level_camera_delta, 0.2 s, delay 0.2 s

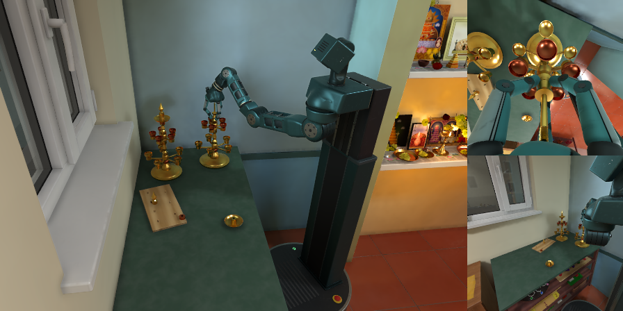R -76 739 1626, 1 100 0, 100 -1 -4, 18, tips 0 -19 153, 14 8 152, -14 8 152. Base. Camera 1019, 2 51 86, 100 -3 0

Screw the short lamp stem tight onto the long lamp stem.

R499498500500551500505t500497500i502501500m498501500 B500500500
